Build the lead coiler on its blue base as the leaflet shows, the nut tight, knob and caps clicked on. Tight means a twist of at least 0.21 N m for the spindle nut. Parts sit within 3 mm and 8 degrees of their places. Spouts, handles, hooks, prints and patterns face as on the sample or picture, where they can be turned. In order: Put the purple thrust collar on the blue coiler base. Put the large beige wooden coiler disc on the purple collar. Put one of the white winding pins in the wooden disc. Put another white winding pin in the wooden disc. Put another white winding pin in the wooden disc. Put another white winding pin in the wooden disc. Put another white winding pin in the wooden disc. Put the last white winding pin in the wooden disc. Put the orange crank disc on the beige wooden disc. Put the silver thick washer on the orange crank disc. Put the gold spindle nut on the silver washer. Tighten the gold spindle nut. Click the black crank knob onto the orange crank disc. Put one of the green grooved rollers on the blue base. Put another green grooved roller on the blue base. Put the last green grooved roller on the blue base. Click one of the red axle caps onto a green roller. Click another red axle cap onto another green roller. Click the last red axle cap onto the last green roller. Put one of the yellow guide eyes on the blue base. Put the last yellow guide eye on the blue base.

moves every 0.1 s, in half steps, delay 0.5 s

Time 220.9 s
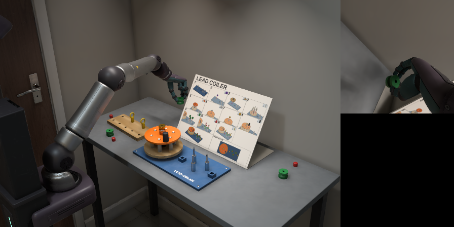C526 R497696696520595476578499562029t515524624i524568625m506568625r490542556l478542551e433630607

R516498362498538501500
R530498363498536501500
R540496364500532500500e488476446
R548496365500530500500
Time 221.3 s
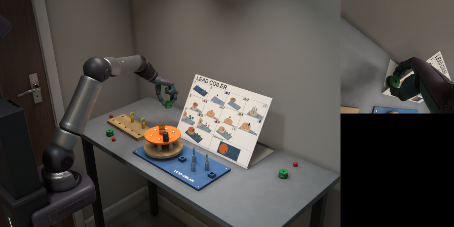C526 R487695678513595472592499540029t515524624i524568625m506568625r490542556l478542551e423620600

R551496368500526500500
R555496371500524500500
R554498373500522500500
R557500371498522500500
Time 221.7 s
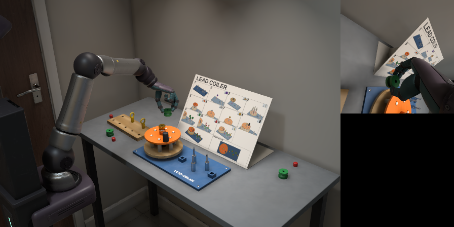C526 R491695656506595470598500520029t515524624i524568625m506568625r490542556l478542551e419614591

R557500371498524500500
R557504371498530500500
R556508375500534500500
R548514392500538500500
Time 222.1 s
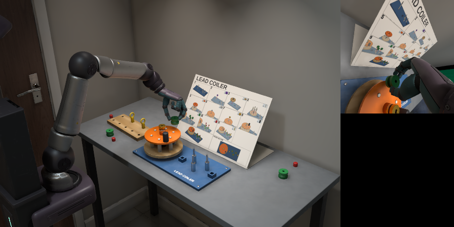C526 R500695635502595469600500505029t515524624i524568625m506568625r490542556l478542551e418611583

R538520414500538500500e534514496
R522526448500532500500
R513528472500522500500
R504522491
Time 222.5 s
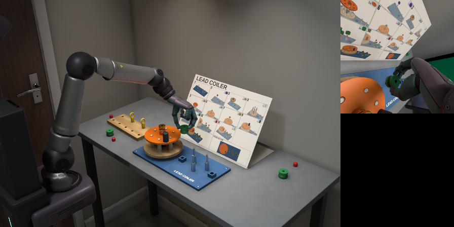C526 R509695614497595469599500489029t515524624i524568625m506568625r490542556l478542551e419611579

hold
hold
hold
hold
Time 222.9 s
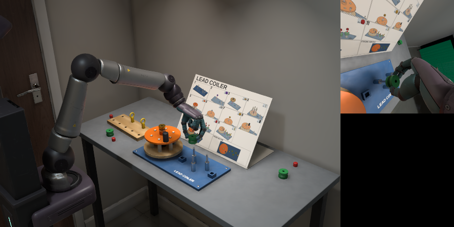C526 R514699603491595470596500471029t515524624i524568625m506568625r490542556l478542551e424613579

hold
hold
R498500500
hold
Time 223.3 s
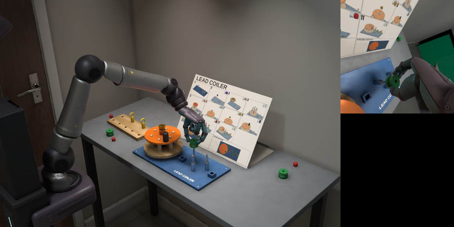C526 R514701603490595470595500469029t515524624i524568625m506568625r490542556l478542551e425614580

hold
R498502501t502514497i499494499m499492497r499501500
R496504501
R496506501
R498506500
R498508500
R500512500
R499520498
R499526498
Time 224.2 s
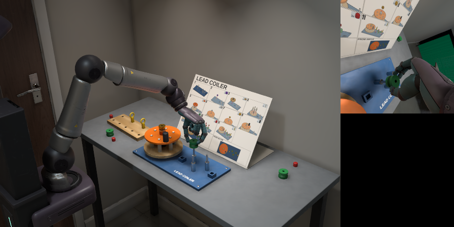C526 R514702603490595470595500469029t516524624i524568625m506568625r490543556l478542551e425614580

R498536500
R498540500t500514497
R498536500
R498528500
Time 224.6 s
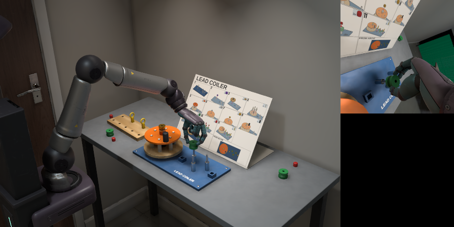C526 R514704603490595470595500469029t516524624i524568625m505567625r490543556l478542551e425614581

hold
hold
R498502500
hold
